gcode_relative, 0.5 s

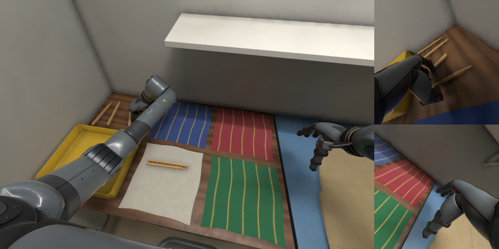R 462 -294 187, 0 0 -100, 100 -1 0, 96, tips 17 -13 122, 29 106 123, 6 107 125, -18 107 121. L 625 336 23, 1 -3 -100, 14 -99 3, 10, tips 17 -28 108, 26 -64 108, 6 -44 75, -13 -40 67. Base. Head 11 50. Camera 125 15 628, 62 13 -77, 20 -98 0

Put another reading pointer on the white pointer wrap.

T2 G91 G1 X3.0 Y1.6 Z-16.2 A0.0 B0.0 C0.0 S9.8
